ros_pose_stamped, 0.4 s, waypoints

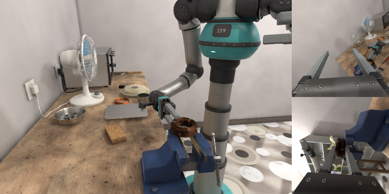R 353 -25 141, 59 80 1, 1 1 -100, 32. L 413 207 433, 33 -94 -7, -87 -27 -42, 80. Camera 835 247 447, -72 -59 -37, -63 77 -2
right_pose: {position: {x: 0.3525, y: -0.0245, z: 0.1412}, orientation: {x: -0.667, y: 0.221, z: -0.223, w: 0.676}}
right_gripper: {position: 0.0318}
left_pose: {position: {x: 0.4128, y: 0.2068, z: 0.4327}, orientation: {x: 0.492, y: -0.541, z: 0.628, w: 0.265}}
left_gripper: {position: 0.0800}

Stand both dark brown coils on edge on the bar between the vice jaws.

right_pose: {position: {x: 0.3534, y: -0.0257, z: 0.1657}, orientation: {x: -0.691, y: 0.195, z: -0.221, w: 0.660}}
right_gripper: {position: 0.0000}
